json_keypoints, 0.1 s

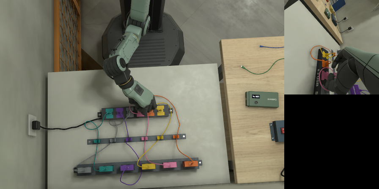R 565 -46 917, 40 -10 -91, 47 88 11, 10, tips 22 36 129, 23 77 131, 7 52 90, -14 49 79. Base. Camera 780 -59 2269, -20 1 -98, 6 100 0
{"arm": {"points": [517.5, -34.1, 1026.3, 558.0, -59.5, 915.2, 572.0, -33.4, 918.4], "thumb": [22.0, 35.6, 128.6], "index": [23.3, 77.0, 130.8], "middle": [7.5, 52.2, 89.6], "ring": [-13.7, 48.8, 79.4]}, "base": [0.0, 0.0, 0.000]}

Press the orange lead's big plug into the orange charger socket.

{"arm": {"points": [506.8, -16.6, 1037.4, 547.0, -41.8, 926.2, 560.9, -15.8, 929.3], "thumb": [22.4, 34.9, 129.0], "index": [23.1, 77.2, 131.1], "middle": [7.4, 52.3, 89.9], "ring": [-13.7, 48.6, 79.0]}}
